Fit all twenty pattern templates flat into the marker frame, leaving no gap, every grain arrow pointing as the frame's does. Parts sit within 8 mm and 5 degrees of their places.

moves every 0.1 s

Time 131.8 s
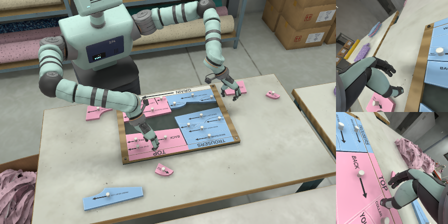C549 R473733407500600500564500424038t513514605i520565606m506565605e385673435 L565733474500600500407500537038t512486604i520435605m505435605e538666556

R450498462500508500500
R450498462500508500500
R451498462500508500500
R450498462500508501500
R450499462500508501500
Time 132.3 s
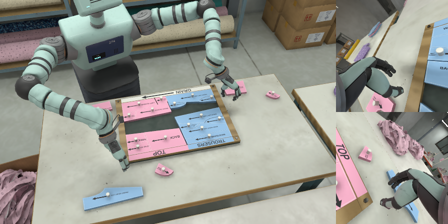C549 R446733385500600500552500415038t513514605i520565606m506565605e365673432 L565733474500600500407500537038t512486604i520435605m505435605e538666556

R453498464500508500500
R464498473500506500500
R478498484499504500500
R490498494
hold
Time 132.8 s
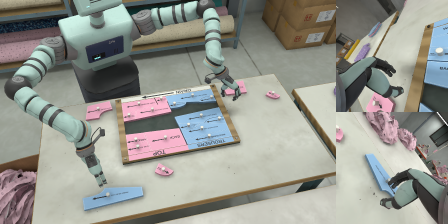C549 R430733372500600500544500410038t513514605i520565606m506565605e357674432 L565733474500600500407500537038t512486604i520435605m505435605e538666556

R499499501
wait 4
R500498502
hold
hold
hold
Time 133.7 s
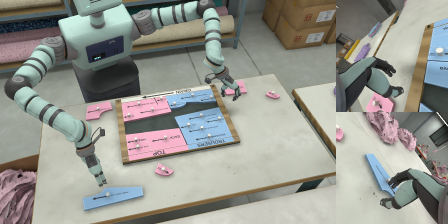C549 R430733372500600500544500410038t513514605i520565606m506565605e357674432 L565733474500600500407500537038t512486604i520435605m505435605e538666556

B501503500
B504512500
B507525501
L504502502500500501500 B510537502
R506498503 B514547502
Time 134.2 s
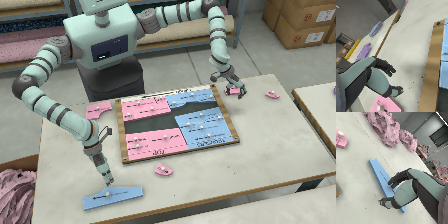C549 R440733374500600500544500410038t513514605i520565606m506565605e367674434 L574732477500600500407500537038t512486604i520435605m505435605e548666558

L503500502 B516554502
B517558502
B517558502
B516556502
B514550503
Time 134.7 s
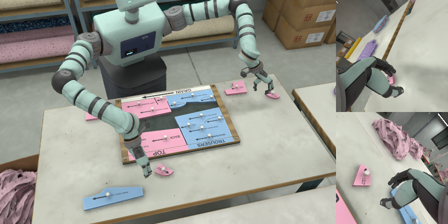C549 R471733381500600500545500410038t513514605i520565606m506565605e400674441 L604733484500600500407500536038t512486604i520435605m505435605e579666566

B512542502
B509531501
B506519501
hold
hold
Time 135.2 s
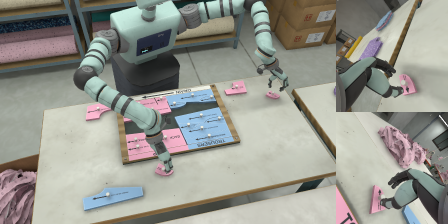C549 R490733385500600500545500411038t513514605i520565606m506565605e415674444 L623733489500600500407500536038t512486604i520435605m505435605e594666570

hold
hold
hold
hold
hold
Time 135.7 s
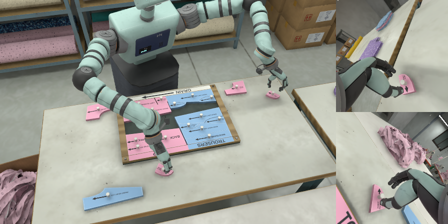C549 R490733385500600500545500411038t513514605i520565606m506565605e415674444 L623733489500600500407500536038t512486604i520435605m505435605e594666570

hold
hold
hold
R498505501t500506500i500494500m500496500
R497511501t500507500i500493500m500495500
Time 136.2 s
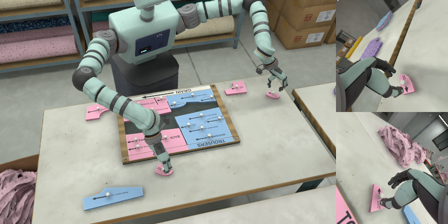C549 R489734385500600500545500411036t513515605i520564606m506564605e415674444 L622733489500600500407500536038t512486604i520435605m505435605e594666570

R497513501t500507500i500493500m500495500
R498512501t500506500i500493500m500495500
R499511501t500505500i500493500m500495500
R499510501t500505499i500493499m500495500
R499505501t500505499i500493499m500495500
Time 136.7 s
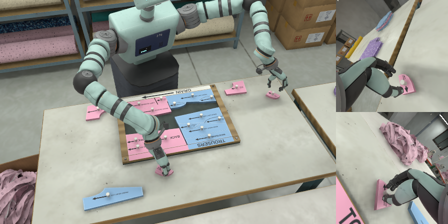C549 R488741385500600500545500411018t513524605i520553606m506557605e415678443 L622733489500600500407500536038t512486604i520435605m505435605e594666570

Rt500505500i500494500m500495500
Ri500495500m500495500
Rt500499500i500497500m500495500
Ri500500499m500495500
hold
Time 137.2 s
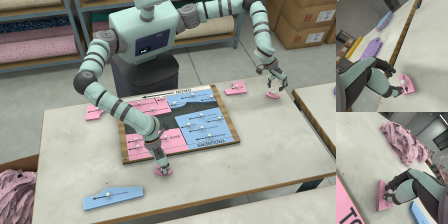C549 R488742385500600500545500411008t513527605i520546605m506549606e415678443 L622733489500600500407500536038t512486604i520435605m505435605e594666570

Rt500505499i499498499m500500499
hold
hold
hold
R499494501i500498500m500498500
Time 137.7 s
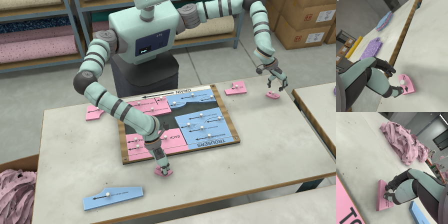C549 R488742385500600500545500411006t513529604i520546605m506550605e415678443 L622733489500600500407500536038t512486604i520435605m505435605e594666570

R499487501
R500478502
R500472502
R499480501
hold
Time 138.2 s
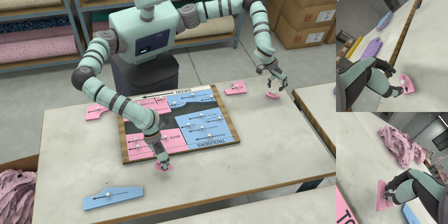C549 R489732385500600500545500411005t513529604i520545605m506549606e414673444 L622733489500600500407500536038t512486604i520435605m505435605e594666570

hold
hold
hold
R499494506499505500500
R500491511497512500500
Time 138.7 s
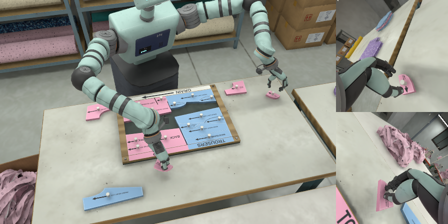C549 R489731386500600499542499409005t513529604i520545605m506549606e414673444 L622733489500600500407500536038t512486604i520435605m505435605e594666570

R502494519497522501500
R503497526497531501500
R503498529498536501500
R503498529499536500500
R503498529500536500500
